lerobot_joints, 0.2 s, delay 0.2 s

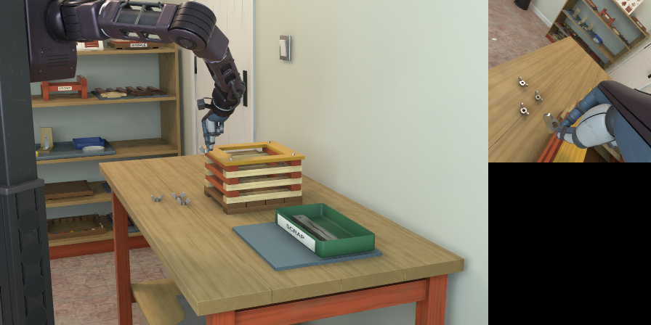R joints 101 87 -137 106 126 -33 -74, 348 -322 183, -1 3 -100, 48 87 2, 0, tips 13 34 105, 14 46 106, 5 37 56, -8 35 50, -18 33 45. Torso joints 796. Base. Camera -1029 -1426 544, 79 57 -23, 58 -81 -1
{"j1.pos": 100.8, "j2.pos": 87.0, "j3.pos": -137.2, "j4.pos": 106.0, "j5.pos": 126.1, "j6.pos": -33.5, "j7.pos": -73.5, "grip.pos": 0, "thumb_x.pos": 12.8, "thumb_y.pos": 34.3, "thumb_z.pos": 104.8, "index_x.pos": 13.7, "index_y.pos": 46.3, "index_z.pos": 105.9, "middle_x.pos": 5.3, "middle_y.pos": 36.8, "middle_z.pos": 56.1, "ring_x.pos": -8.1, "ring_y.pos": 34.6, "ring_z.pos": 50.3, "little_x.pos": -17.8, "little_y.pos": 33.2, "little_z.pos": 45.3, "t1.pos": 795.5, "forward.pos": 0.0, "left.pos": 0.0, "turn_left.pos": 0.0}

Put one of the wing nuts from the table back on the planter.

{"j1.pos": 94.6, "j2.pos": 79.4, "j3.pos": -131.9, "j4.pos": 82.6, "j5.pos": 146.7, "j6.pos": -53.3, "j7.pos": -103.2, "grip.pos": 0, "thumb_x.pos": 13.5, "thumb_y.pos": 40.3, "thumb_z.pos": 102.3, "index_x.pos": 14.8, "index_y.pos": 39.0, "index_z.pos": 103.5, "middle_x.pos": 5.3, "middle_y.pos": 36.7, "middle_z.pos": 56.7, "ring_x.pos": -8.2, "ring_y.pos": 34.7, "ring_z.pos": 50.2, "little_x.pos": -17.5, "little_y.pos": 33.2, "little_z.pos": 45.2, "t1.pos": 795.5, "forward.pos": 0.0, "left.pos": 0.0, "turn_left.pos": 0.0}
